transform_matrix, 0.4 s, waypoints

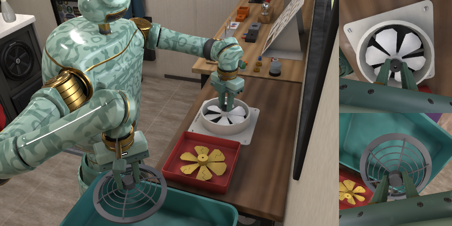R 400 -411 153, 1 0 -100, -72 -70 0, 31. L 515 77 68, 0 -1 -100, 89 -45 0, 24. Base. Camera 724 -831 714, -35 73 -58, 92 38 -7
right matrix: 0.698 -0.716 0.007 0.400 -0.716 -0.698 -0.001 -0.411 0.006 -0.004 -1.000 0.153; gripper: 0.031
left matrix: 0.452 0.892 -0.005 0.515 0.892 -0.452 -0.015 0.077 -0.015 0.002 -1.000 0.068; gripper: 0.024
base: 0.000 0.000 0.000

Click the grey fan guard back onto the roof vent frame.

right matrix: 0.735 -0.679 0.006 0.409 -0.679 -0.735 -0.001 -0.376 0.005 -0.004 -1.000 0.152; gripper: 0.000
left matrix: 0.467 0.884 -0.005 0.515 0.884 -0.467 -0.014 0.078 -0.015 0.002 -1.000 0.074; gripper: 0.054
